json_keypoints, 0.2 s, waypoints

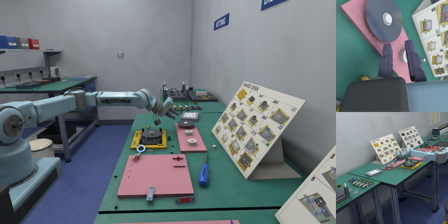R 483 -559 898, 15 -83 -54, -29 -56 78, 20. Base. Camera -508 -496 1219, 96 -3 -29, -3 -100 0
{"arm": {"points": [464.9, -459.4, 962.7, 488.9, -547.7, 882.6, 477.4, -569.8, 913.4]}, "base": [0.0, 0.0, 0.000]}

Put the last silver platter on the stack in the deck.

{"arm": {"points": [473.0, -462.3, 952.5, 492.5, -557.3, 879.1, 490.4, -576.3, 913.8]}}
